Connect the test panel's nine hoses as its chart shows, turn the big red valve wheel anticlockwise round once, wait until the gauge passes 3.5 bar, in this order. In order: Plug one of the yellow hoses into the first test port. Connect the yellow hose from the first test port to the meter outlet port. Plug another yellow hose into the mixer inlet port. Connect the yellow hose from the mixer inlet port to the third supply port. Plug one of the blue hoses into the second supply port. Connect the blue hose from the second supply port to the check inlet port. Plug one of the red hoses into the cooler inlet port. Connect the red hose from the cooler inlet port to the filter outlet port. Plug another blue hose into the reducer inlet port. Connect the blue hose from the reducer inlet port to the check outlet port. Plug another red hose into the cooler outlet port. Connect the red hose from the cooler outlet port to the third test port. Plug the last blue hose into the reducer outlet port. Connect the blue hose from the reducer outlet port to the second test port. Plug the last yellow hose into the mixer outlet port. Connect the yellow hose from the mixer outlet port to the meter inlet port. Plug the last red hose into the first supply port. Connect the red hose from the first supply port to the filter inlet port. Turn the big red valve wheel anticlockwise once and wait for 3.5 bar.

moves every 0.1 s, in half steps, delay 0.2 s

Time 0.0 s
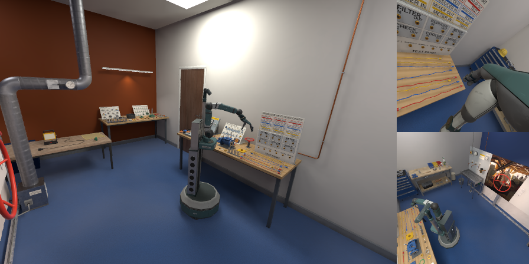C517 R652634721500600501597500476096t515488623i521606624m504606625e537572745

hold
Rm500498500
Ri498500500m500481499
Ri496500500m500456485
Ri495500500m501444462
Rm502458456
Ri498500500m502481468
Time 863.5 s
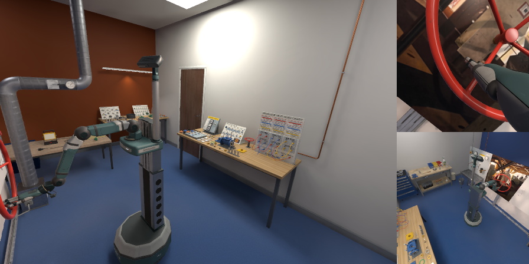C517 R232709462458585467437447443028t555604574i527642598m515652603e303603525

R425450583496520493500m479494506
R428434578494520494500m480494504
R435418570493518493500m484498501
R442406560494516494500m483504495
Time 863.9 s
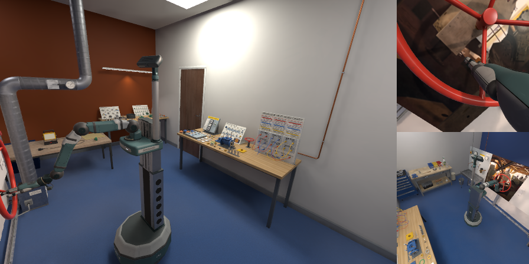C517 R219702476456585473431448449023t555604574i526643597m509641615e297597533

R451394550494514497500m484509492
R460386542494512497500m485512489
R471378530m488513487
R479374519m490514486
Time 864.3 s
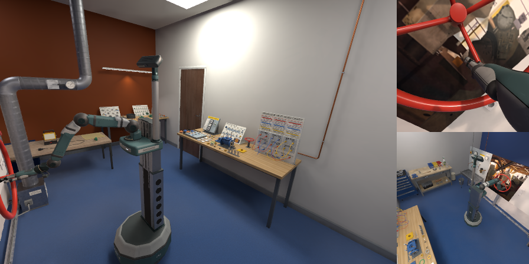C517 R210681486455586476426449455020t555604574i528641599m498637618e296577541

R490372504494504500500i497505495m493514485
R500372494494502500500m495513486
R512376481493498502500i496507493m498512485
R521380470494496503500i496509491m501512486
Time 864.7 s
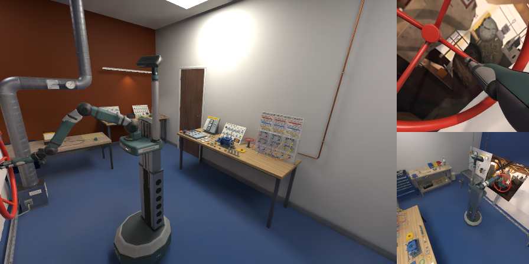C517 R209661487456587476425450455021t555604574i529636605m491645610e300564544

R532388458494492503500i496511488m504510487
R542396448494490503500i497514485m506510488
R553412437496488504500i501516482m507507491
R561426425497484506500i502515482m507506493
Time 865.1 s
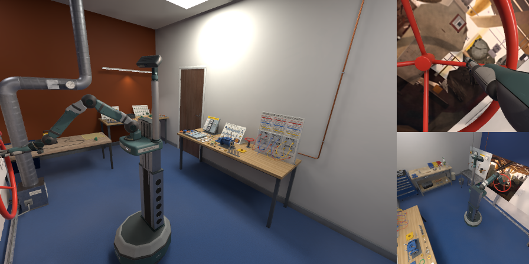C517 R217639479459587473427451452026t555604574i520634607m492656596e312547546

R568442418497482506500i507516481m506500501
R571454415497482506500i508518478m508494508
R566470420499482507500i513517480m506493510
R558482425499484507500i515516480m504494508
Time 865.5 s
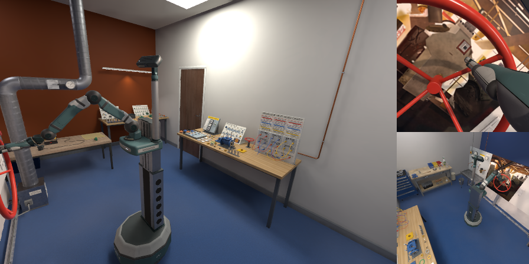C517 R228630468462587469431451447029t555604574i512635605m499661592e318542544

R547494437501486504500i518514481
R539506451504488504500i517510484m501498502
Ri516506489m501498502
Ri518502493
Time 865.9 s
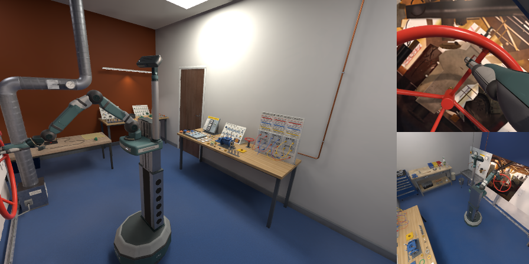C517 R238628456464586464436449443032t555604574i518649589m504654601e322541541

Ri514500495
Ri514499497
R513500493i514498496
R521498507i512497501
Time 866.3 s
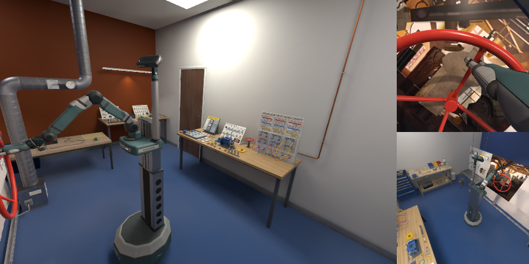C517 R239629454464586463437449442033t555604574i527652584m504653602e323542539

R532498525i511496503
R546498544504498504500i508495506
R558498558i507495508
R572500572504498504500i507495509
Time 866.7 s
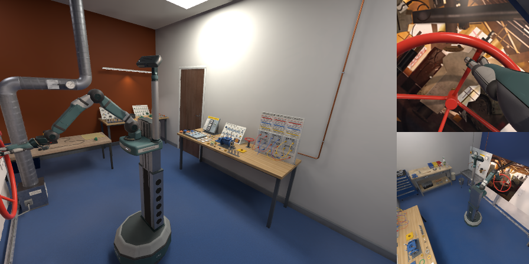C517 R243628458464586463436449442033t555604574i532651582m504653602e324539541

R583496581i497497508
R595488575501496504500i492498506
R601480553502492507500i492499504
R601462508500484511500i493498504
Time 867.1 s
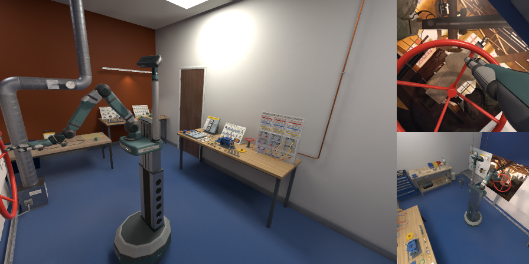C517 R262626476462585463439447441030t555604574i534646593m504653602e336527552

R596446467499476516500
R587438442498474520500
R579436429496474521500
R581436425495474520500
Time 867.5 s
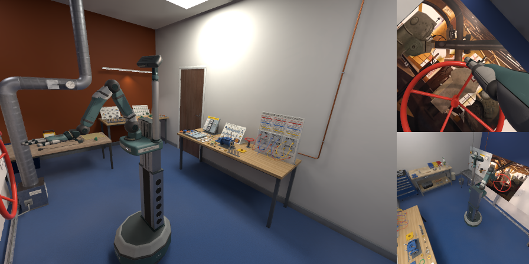C517 R280618474458581458452441435029t555604574i527644596m504653602e346522557

R582434424493474519500
R581432422492474520500
R579432424490476519500
R579432424489476520500
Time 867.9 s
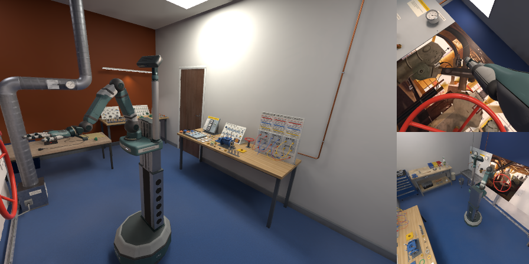C517 R296603458456572446475433430029t555604574i527644597m504653602e353520560

R579434424489478520500
R578438428489480517500
R574440432488482516500
R563448441489484514500
